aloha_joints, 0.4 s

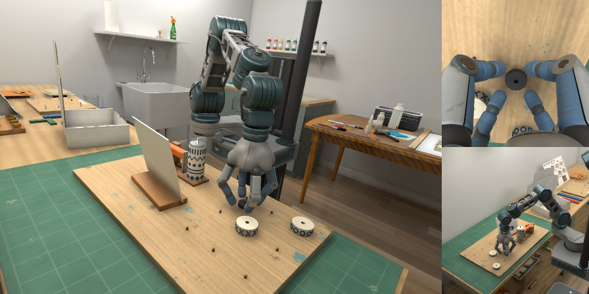R joints 17 -78 30 91 0 59 -81, 427 323 45, 0 0 -100, -78 62 0, 44, tips 0 -31 158, 31 0 157, 0 32 157, -32 0 157. Torso joints 556. Base. Camera 889 626 374, -71 -61 -34, -68 73 10
[0.296, -1.354, 0.523, 1.593, -0.006, 1.025, -1.406, 0.27, 0.000, -0.031, 0.158, 0.031, 0.000, 0.157, 0.000, 0.032, 0.157, -0.032, 0.000, 0.157, 0.556, 0.000, 0.000, 0.000]

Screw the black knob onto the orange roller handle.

[0.299, -1.357, 0.535, 1.603, -0.005, 1.002, -1.406, 0.18, 0.000, -0.023, 0.158, 0.023, 0.000, 0.157, 0.000, 0.024, 0.157, -0.024, 0.000, 0.157, 0.556, 0.000, 0.000, 0.000]
